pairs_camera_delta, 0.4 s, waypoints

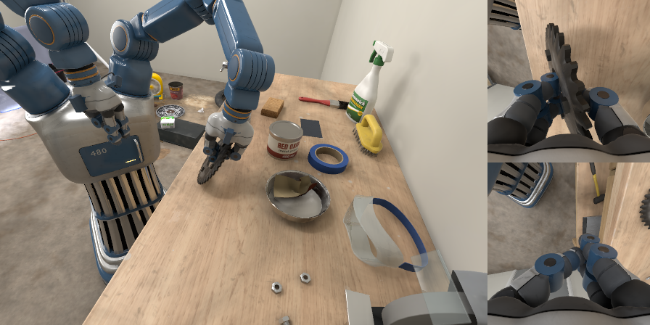R -317 -77 570, 10 79 61, 94 13 -32, 0, tips 0 9 107, 14 23 124, -16 22 124. L -55 -20 592, -32 70 64, 94 31 12, 0, tips 0 4 109, 15 -8 113, -16 -6 112. Camera 447, 7 -76 -65

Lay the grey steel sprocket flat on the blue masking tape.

R: position x=+0 y=+0 z=+0 thumb thumb_x=+0 thumb_y=+1 thumb_z=-1 index index_x=+0 index_y=+2 index_z=+0 middle middle_x=+0 middle_y=+1 middle_z=+0 | L: position x=+32 y=-28 z=-9 rotation rx=+0.3 ry=-17.0 rz=-7.7 thumb thumb_x=+0 thumb_y=-6 thumb_z=-4 index index_x=+0 index_y=+7 index_z=-5 middle middle_x=+0 middle_y=+8 middle_z=-5
